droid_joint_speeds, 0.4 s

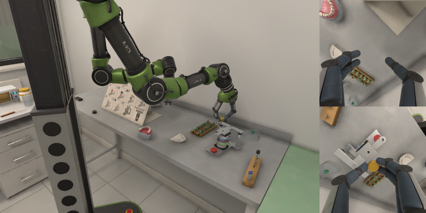R joints -17 22 78 -16 -68 -152, 624 -73 171, -10 1 -100, -98 16 10, 17, tips 0 -18 145, 12 16 146, -12 16 147. L joints -11 -6 110 -40 -95 -105, 439 226 161, 0 0 -100, 34 94 0, 56, tips 0 37 146, 12 -36 146, -12 -36 147. Torso joints 826. Base. Camera 111 -878 639, 22 88 -41, 97 -24 0

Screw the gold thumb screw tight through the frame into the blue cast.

[-0.02, 0.00, 0.00, -0.02, -0.01, 0.02, 0.98, 0.000, 0.000, 0.000, 0.000, 0.000, 0.000, 0.000, 0.000, 0.000, 0.03, -0.01, 0.01, 0.02, 0.02, -0.02, 0.55, 0.000, 0.000, 0.000, 0.000, 0.000, 0.000, 0.000, 0.000, 0.000, 0.000, 0.000, -0.002, 0.000]
